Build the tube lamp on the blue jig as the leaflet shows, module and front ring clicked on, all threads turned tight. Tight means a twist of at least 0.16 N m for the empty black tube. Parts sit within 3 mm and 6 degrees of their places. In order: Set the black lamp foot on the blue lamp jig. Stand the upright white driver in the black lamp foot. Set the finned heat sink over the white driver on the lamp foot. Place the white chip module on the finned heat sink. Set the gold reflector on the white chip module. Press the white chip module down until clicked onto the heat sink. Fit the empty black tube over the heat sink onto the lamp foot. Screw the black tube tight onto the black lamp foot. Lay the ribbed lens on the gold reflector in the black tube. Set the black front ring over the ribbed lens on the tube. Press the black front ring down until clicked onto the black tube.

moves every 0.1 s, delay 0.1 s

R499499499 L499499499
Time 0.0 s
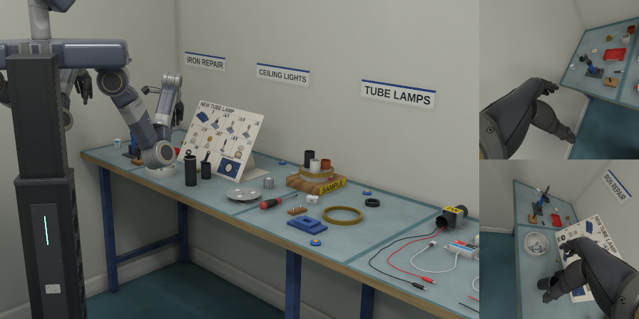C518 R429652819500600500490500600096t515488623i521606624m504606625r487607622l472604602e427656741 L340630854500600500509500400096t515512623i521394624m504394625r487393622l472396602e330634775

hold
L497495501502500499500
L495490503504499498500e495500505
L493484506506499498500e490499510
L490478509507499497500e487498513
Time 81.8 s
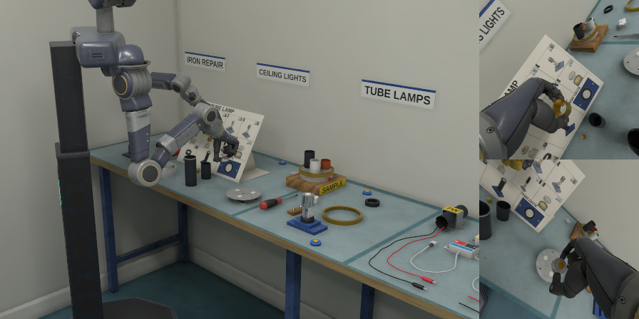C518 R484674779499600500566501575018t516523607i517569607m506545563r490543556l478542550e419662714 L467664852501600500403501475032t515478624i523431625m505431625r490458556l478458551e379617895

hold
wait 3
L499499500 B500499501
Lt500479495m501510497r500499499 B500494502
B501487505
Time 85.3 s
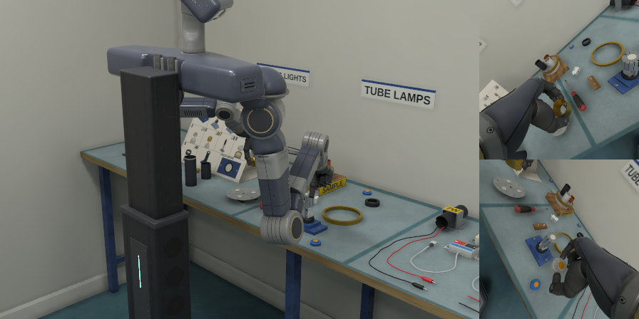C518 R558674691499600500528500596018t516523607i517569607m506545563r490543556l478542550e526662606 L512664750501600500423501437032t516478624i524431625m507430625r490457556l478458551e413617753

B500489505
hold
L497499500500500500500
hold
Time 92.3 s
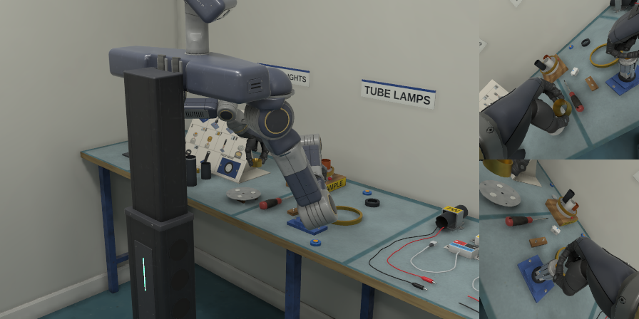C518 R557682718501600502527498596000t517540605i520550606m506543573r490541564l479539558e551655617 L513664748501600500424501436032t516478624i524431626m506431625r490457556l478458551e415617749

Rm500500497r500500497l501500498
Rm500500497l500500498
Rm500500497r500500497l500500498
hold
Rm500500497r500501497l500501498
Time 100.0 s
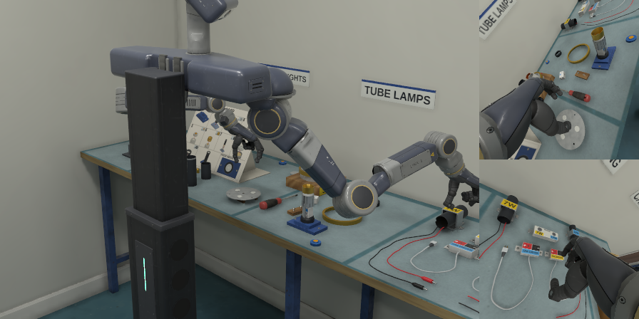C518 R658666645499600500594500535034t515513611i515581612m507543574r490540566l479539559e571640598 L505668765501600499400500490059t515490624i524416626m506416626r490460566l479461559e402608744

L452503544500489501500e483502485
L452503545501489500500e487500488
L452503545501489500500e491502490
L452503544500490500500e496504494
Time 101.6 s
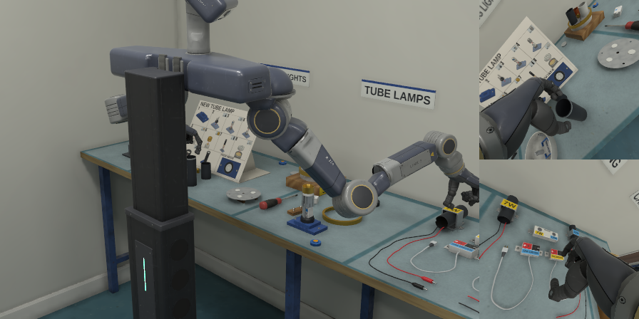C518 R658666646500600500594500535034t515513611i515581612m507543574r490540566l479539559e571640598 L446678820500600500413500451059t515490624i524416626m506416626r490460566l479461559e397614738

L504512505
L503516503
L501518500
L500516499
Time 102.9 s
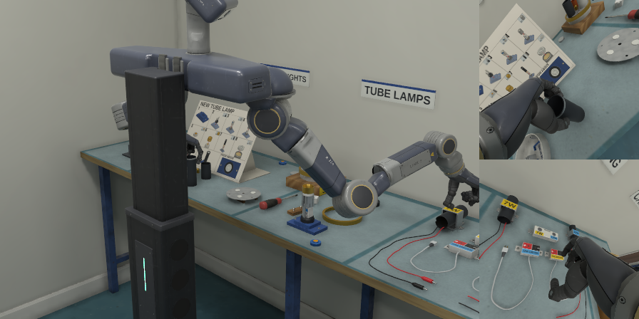C518 R658666646499600500594500535034t515513611i515581612m507543574r490540566l479539559e571640598 L448688822500600500413500451043t515482625i524424626m506424626r490460566l479461559e402619740

Lt502481495i499507498m500509496r500499498l500499498
Lt503467490i498512496m499514494r500500497l501500497
Lt503465488i498515496m499517494l501499497
Lt503465489i498518496m499519494r500500497l501499498
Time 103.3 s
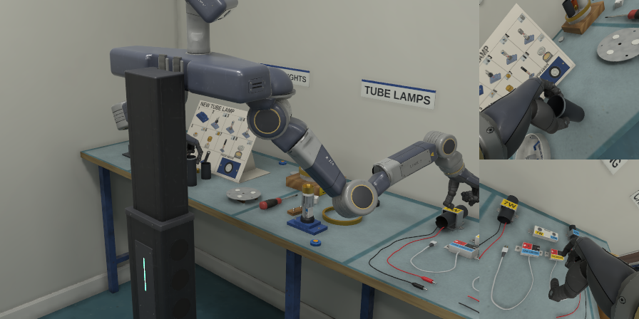C518 R658666646499600500594500535034t515513611i515581612m507543574r490540566l479539559e571640598 L448689822500600500413500451040t515480624i524425625m506424625r490460564l479461558e402619740

Lm500520494r500500497l501500498
Ll500500498
Lt502465488m500519494r500500497l500500498
hold
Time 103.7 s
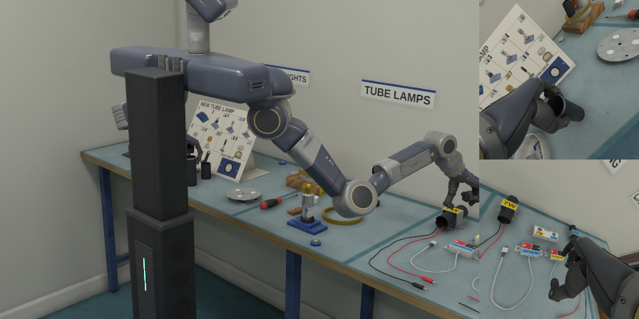C518 R658666646500600500594500535034t515513611i515581612m507543574r490540566l479539559e571640598 L448688822500600500413500451040t515480624i524426625m506425625r490460561l479460555e402619740

L499496499r500499497l500499498
L500481499500499500500e494489501
L501464498e488480500
L506455492500498500500r500499498l500499498e483477497
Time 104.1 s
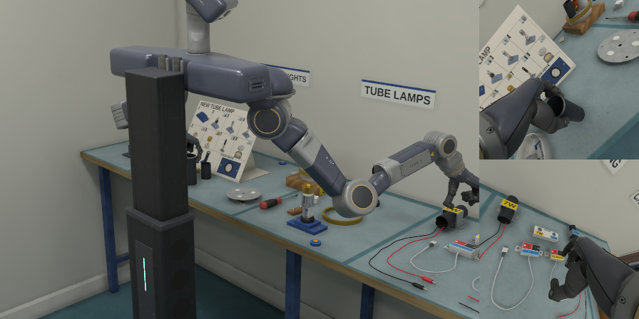C518 R658665646500600500594500535034t515513611i515581612m507543574r490540566l479539559e571640598 L448685822500600500413500450039t515480624i524426625m506425625r490459558l479459552e401617739

L513454484500497500500e481477494
L525463472500496500500e481479491
L536475461500495500500r499498499e484482491
L543486455499495500500e489484494
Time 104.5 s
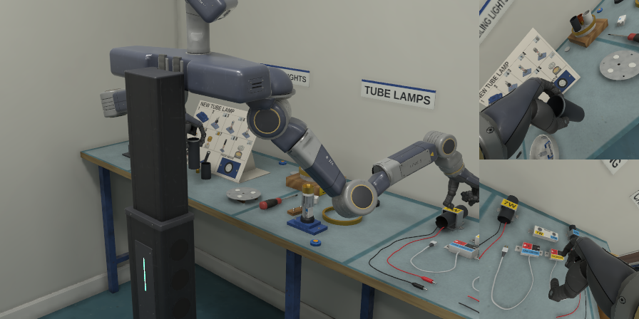C518 R658665646500600500594500535034t515513611i515581612m507543574r490540566l479539559e571640598 L454667815500600501415500447039t515480624i524426625m506425625r490459556l478458551e393607736

L545492453499494499500e495485499
L545496452500494499500e501487504
L545498451500494499500e507491509
L546500451499494499500e514499514
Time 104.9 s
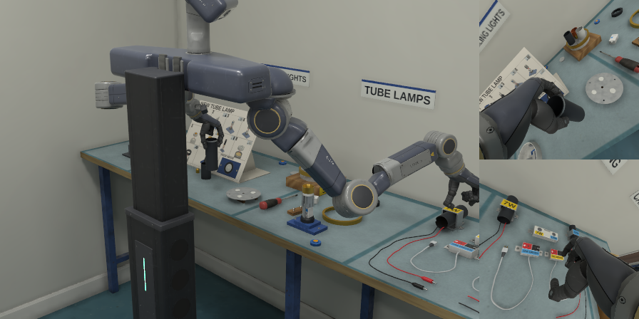C518 R658665646500600500594500535034t515513611i515581612m507543574r490540566l479539559e571639598 L473663795499600501420500440039t515480624i524426625m506425625r490457556l478458551e389601735

L545501452499493499500e520507517
L545502452499493500500
L545502453500494500500
L544502454500495499500
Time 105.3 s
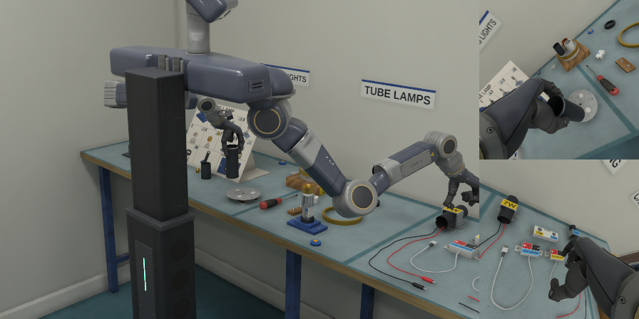C518 R658666646499600500594500535034t515513611i515581612m507543574r490540566l479539559e571640598 L491664777500600500425500433039t515480624i524426625m506425625r490457556l478458551e397603742

L541503456500496499500e545522519
L533502464500497500500e542516516
L524502474500498500500e534511511
L512501486
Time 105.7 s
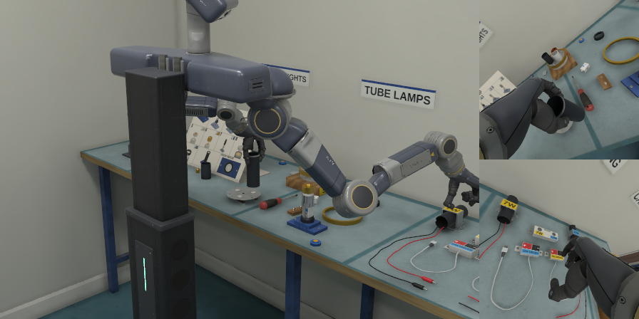C518 R658666645499600500594500535034t515513611i515581612m507543574r490540566l479539559e571640598 L512665756500600500430500428039t515480624i524426625m506425625r490457556l478458551e415613750

L502500495
hold
L498499500
hold
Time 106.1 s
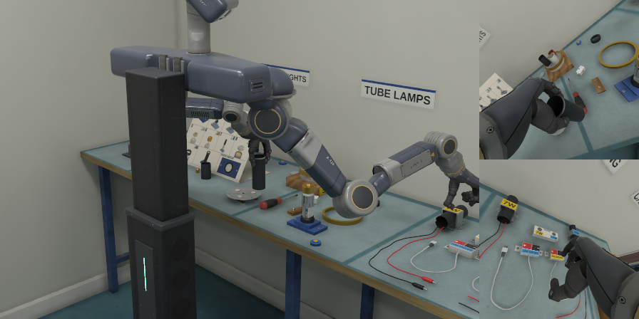C518 R658666645499600500594500535034t515513611i515581612m507543574r490540566l479539559e571640598 L515666752500600500431500428039t515480624i524426625m506425625r490457556l478458551e419614751

L499499500500499500500
B500502496
B501509485
B502518470
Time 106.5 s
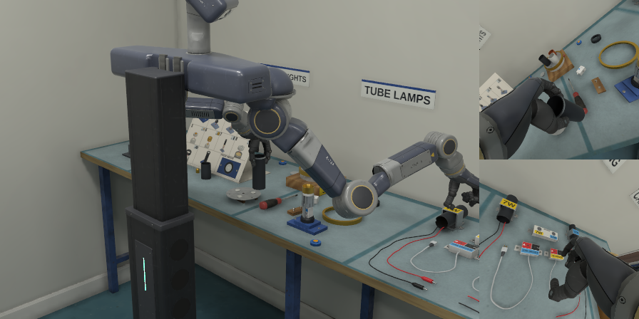C518 R658666645499600500594500535034t515513611i515581612m507543574r490540566l479539559e571640597 L516666752500600500431500427039t515480624i524426625m506425625r490457556l478458551e419615751

B503527456
B504534444
B505539436
L499500501 B506541432
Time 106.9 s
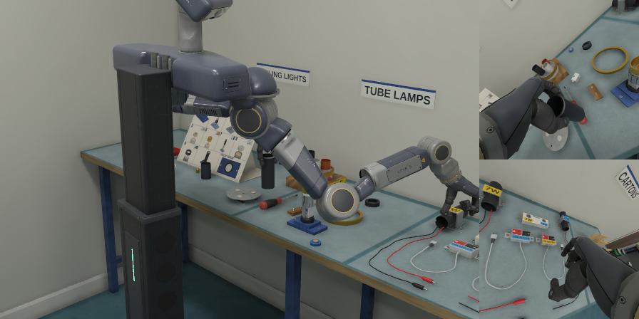C518 R650666626499600500598500520034t515513611i515581612m507543574r490540566l479539559e559640593 L525666754500600500421500439039t515480624i524426625m506425625r490457556l478458551e428615765

B506541432
B506539436
B505534444
B503527455
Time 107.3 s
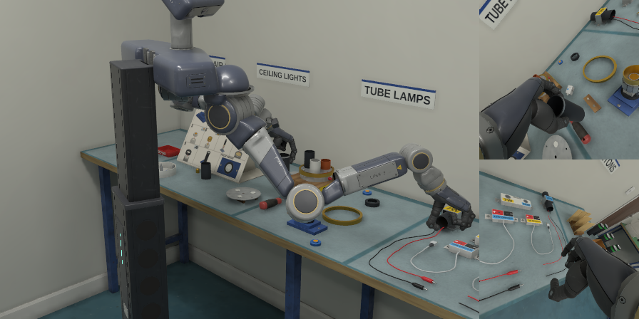C518 R635666605500600500600500500034t515513611i515581612m507543574r490540566l479539559e539640591 L539666755500600500410500456039t515480624i524426625m506425625r490457556l478458551e446615786

B502518468
B501509484
hold
hold
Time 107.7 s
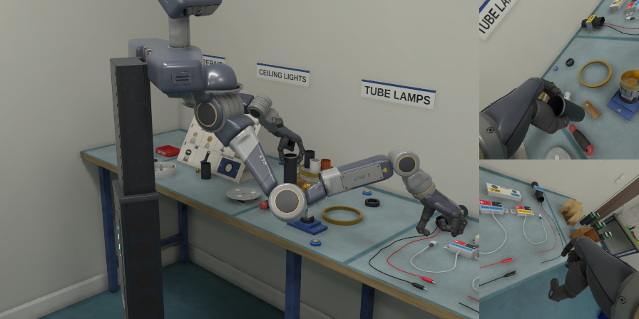C518 R628665597500600500600500492034t515513611i515581612m507543574r490540566l479539559e528640590 L544666755500600499407500463039t515480624i524426625m506425625r490457556l478458551e457615794

hold
hold
hold
L500487497500499500500
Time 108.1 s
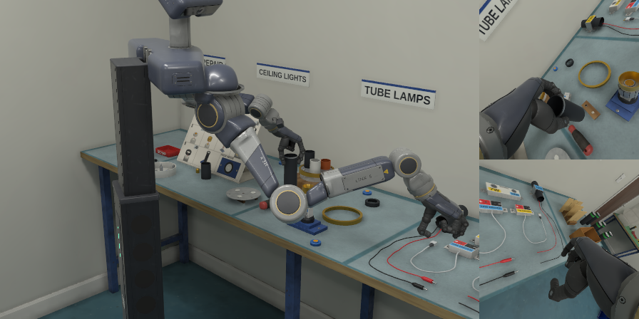C518 R628666596500600501600500492034t515513611i515581612m507543574r490540566l479539559e529640590 L544666754500600500407500463039t515480624i524426625m506425625r490457556l478458551e456615794

L502475489500498500500
L507470474500497500500e535490498
L511470461501496500500e553490492
L514471453501495500500e564490483
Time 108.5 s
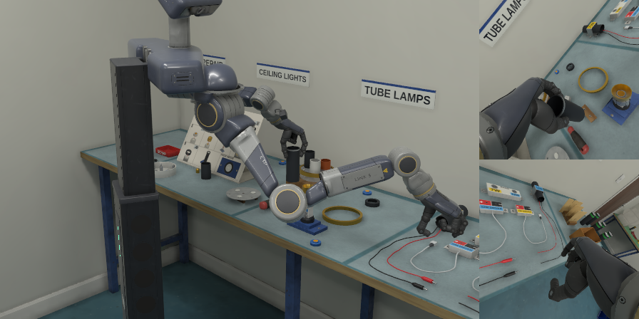C518 R628665597500600500600500492034t515513611i515581612m507543574r490540566l479539559e529640590 L546656746500600500408500460039t515480624i524426625m506425625r490457556l478458551e464612794

L515473451501495500500e566491474
L514476453501495500500e561490469
L511482456500496500500e552490466
L508493466500497500500
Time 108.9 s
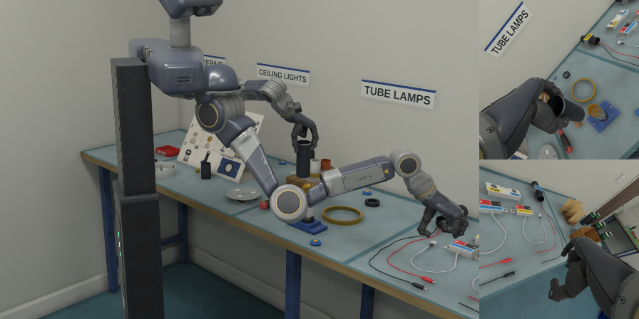C518 R628666597500600500600500492034t515513611i515581612m507543574r490540566l479539559e529640590 L552646728500600501411500453039t515480624i524426625m506425625r490457556l478458551e492608784

L505504478
L502512490
L500516498500500500500
L499511500
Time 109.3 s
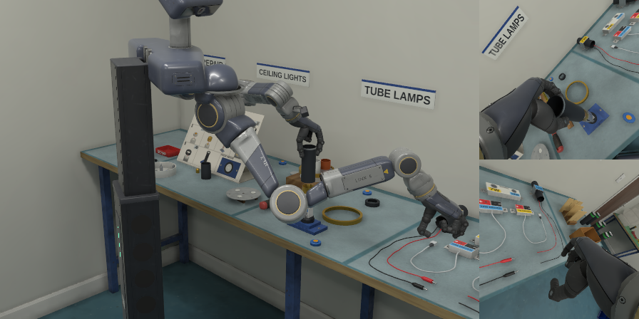C518 R628666596500600501600500492034t515513611i515581612m507543574r490540566l479539559e528640590 L556647717499600502413500451039t515480624i524426625m506425625r490457556l478458551e502608775

hold
L498500500
hold
hold
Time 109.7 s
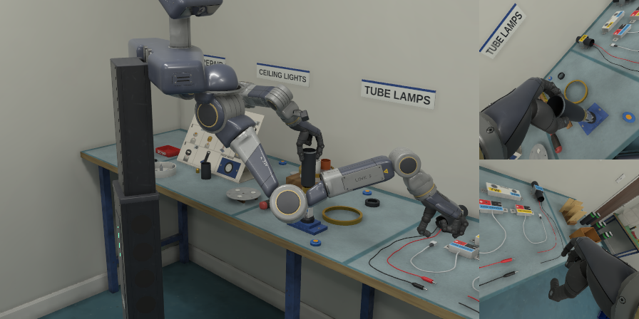C518 R628666597500600500600500492034t515513611i515581612m507543574r490540566l479539559e528640590 L556649717499600501413500451039t515480624i524426625m506425625r490457556l478458551e502609775

hold
L498499502
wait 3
L499500500
L499502499
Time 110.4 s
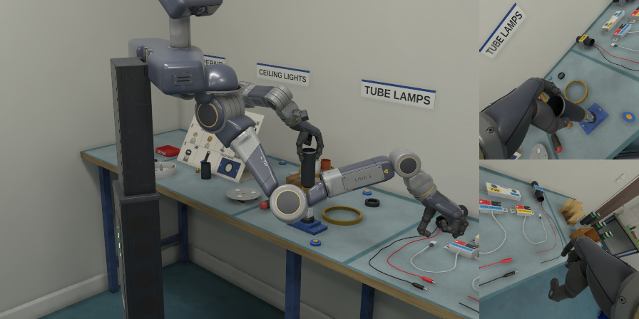C518 R628666596500600500600500492034t515513611i515581612m507543574r490540566l479539559e528640590 L556649717499600501413500451039t515480624i524426625m506425625r490457556l478458551e502609775

L500504498501500500500
L500505498
L499505499
L499504500e500499501
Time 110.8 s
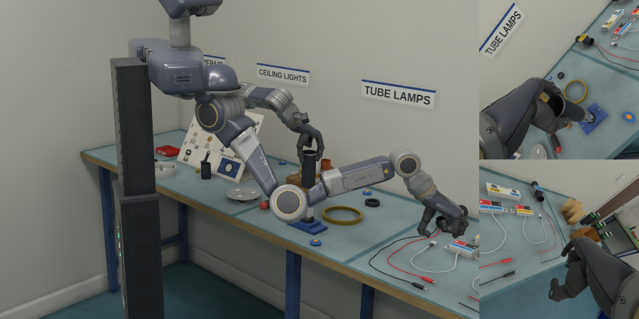C518 R628666596500600500600500492034t515513611i515581612m507543574r490540566l479539559e528640590 L556651716499600502413500451039t515480624i524426625m506425625r490457556l478458551e502610774

L498504501
L498505501
L499505501
L499504501
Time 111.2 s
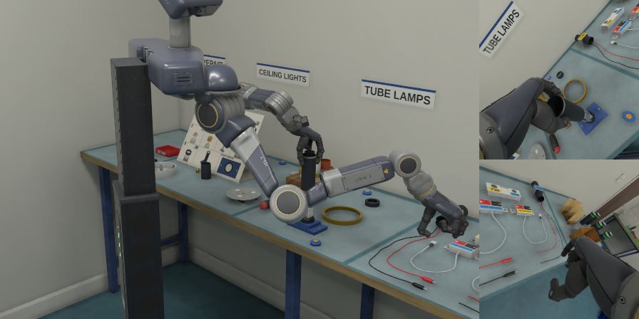C518 R628666596500600500600500492034t515513611i515581612m507543574r490540566l479539559e528640590 L556654716499600502413500451039t515480624i524426625m506425625r490457556l478458551e502611774

L498505500
L498505500
L499505501
L499505501
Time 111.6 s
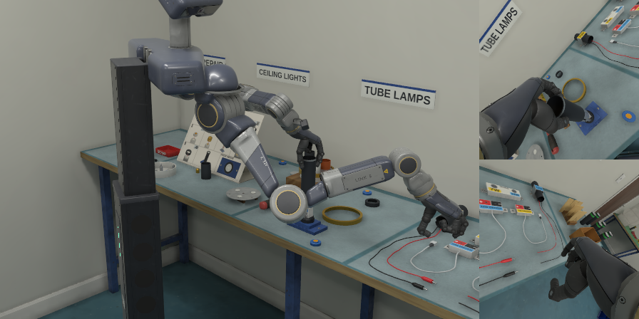C518 R628666596500600500600500492034t515513611i515581612m507543574r490540566l479539559e528640590 L556656716499600502413500451039t515480624i524426625m506425625r490457556l478458551e502612774

L499505500
L499504500
L498504501
L498504501
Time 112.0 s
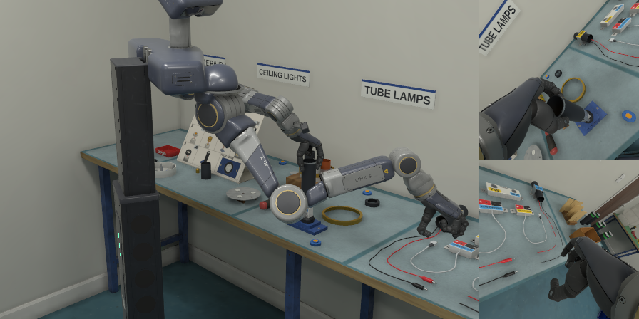C518 R628666596500600500600500492034t515513611i515581612m507543574r490540566l479539559e528640590 L556658716499600502413500451039t515480624i524426625m506425625r490457556l478458551e501613774

hold
hold
hold
L499512501
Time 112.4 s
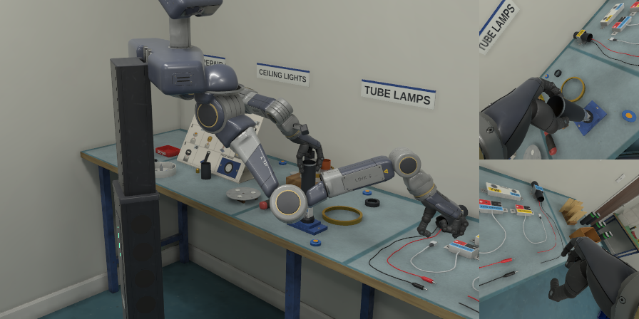C518 R628666596500600500600500492034t515513611i515581612m507543574r490540566l479539559e528640590 L556660716499600502413500451039t515480624i524426625m506425625r490457556l478458551e501614774

L499524501e496508499
L499529501e496510498
L499529500e496511498
L499525500e496511498
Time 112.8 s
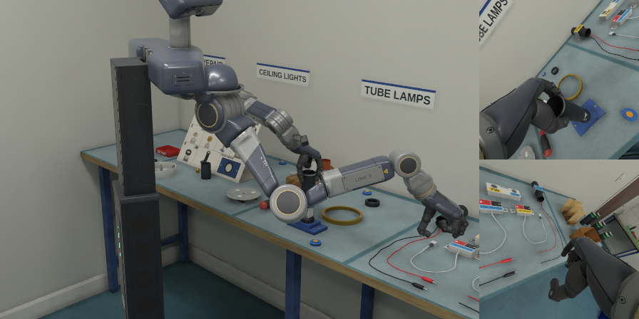C518 R628666596500600500600500492034t515513611i515581612m507543574r490540566l479539559e528640590 L556668716499600503413500451039t515480624i524426625m506425625r490457556l478458551e499617773

L499520500e496509498
L498514501e497506499
L498509501e498504499
Le499502500
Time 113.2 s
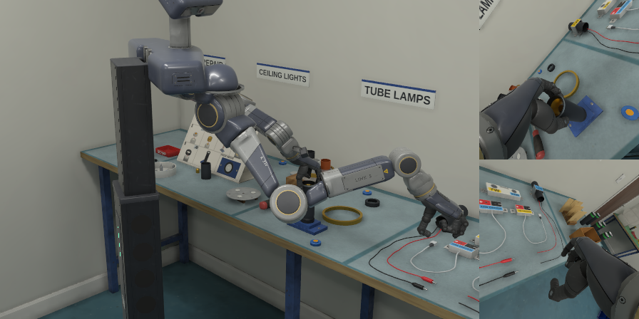C518 R628666596500600500600500492034t515513611i515581612m507543574r490540566l479539559e528640590 L556678716499600502413500451039t515480624i524426625m506425625r490457556l478458551e498621773

L499501500
hold
hold
L498500500499522500500t503467489i499515497m499518494e488488518
L498500500499544500500t502471491i499513498m499516495e478473533
